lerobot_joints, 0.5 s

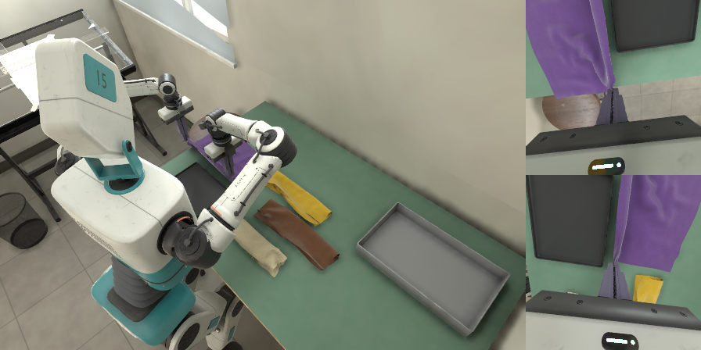R joints 110 10 -110 95 -71 73 0, 421 -1 78, 0 0 -100, 98 -22 0, 3. L joints 104 53 -105 97 98 -85 -59, 480 286 78, 0 0 -100, -98 22 0, 2. Torso joints 273. Base. Camera -154 -631 1025, 50 41 -76, 56 -82 -7
{"right_j1.pos": 110.5, "right_j2.pos": 10.4, "right_j3.pos": -110.4, "right_j4.pos": 94.9, "right_j5.pos": -70.5, "right_j6.pos": 72.8, "right_j7.pos": 0.4, "right_grip.pos": 2, "left_j1.pos": 103.7, "left_j2.pos": 52.6, "left_j3.pos": -105.1, "left_j4.pos": 97.2, "left_j5.pos": 97.8, "left_j6.pos": -85.0, "left_j7.pos": -59.3, "left_grip.pos": 2, "t1.pos": 273.4, "forward.pos": 0.0, "left.pos": 0.0, "turn_left.pos": 0.0}

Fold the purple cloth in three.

{"right_j1.pos": 109.0, "right_j2.pos": 10.0, "right_j3.pos": -111.1, "right_j4.pos": 88.8, "right_j5.pos": -70.2, "right_j6.pos": 73.7, "right_j7.pos": -5.0, "right_grip.pos": 3, "left_j1.pos": 102.3, "left_j2.pos": 48.2, "left_j3.pos": -104.7, "left_j4.pos": 89.8, "left_j5.pos": 98.1, "left_j6.pos": -84.6, "left_j7.pos": -62.3, "left_grip.pos": 2, "t1.pos": 273.2, "forward.pos": 0.1, "left.pos": 0.0, "turn_left.pos": 0.0}
